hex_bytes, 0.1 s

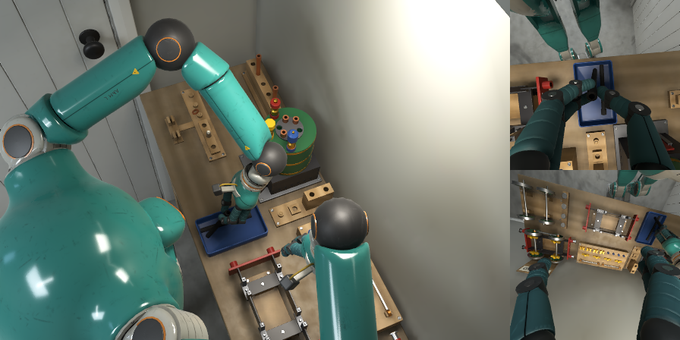R 124 873 273, 1 100 0, -61 1 80, 126, tips 0 -75 146, 12 74 147, -12 74 147. L -45 1153 523, -40 91 -10, -24 0 97, 2, tips 0 10 145, 12 -8 146, -12 -10 147. Base. Camera 1277, 2 87 48, 100 -2 0

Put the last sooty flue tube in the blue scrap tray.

80080080080080080000080080080080080080080080080077880380E7F38767F9FFF80082781A8007DA80D8007DA80D800800800
